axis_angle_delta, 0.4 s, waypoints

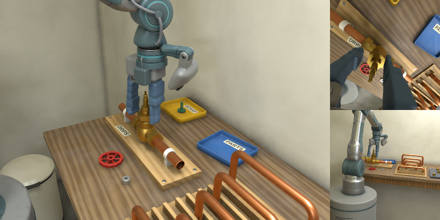R 473 -63 92, 0 -1 -100, 43 -90 1, 53. Camera 164 -661 458, 44 77 -46, 87 -49 0

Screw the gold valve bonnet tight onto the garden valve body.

position: 1.5 0.9 0.1; rotation: -0.01 0.01 1.00 40.1
